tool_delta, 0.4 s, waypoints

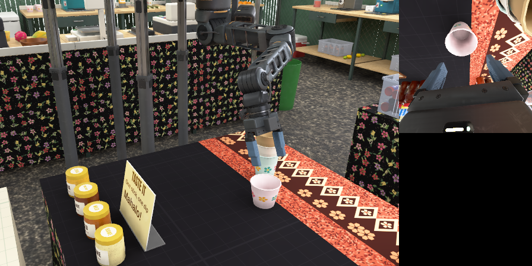R 205 503 956, 23 92 -31, 80 1 60, 94. Camera 658, 0 41 91, 100 -1 0

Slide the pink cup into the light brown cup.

R526495576498504495500
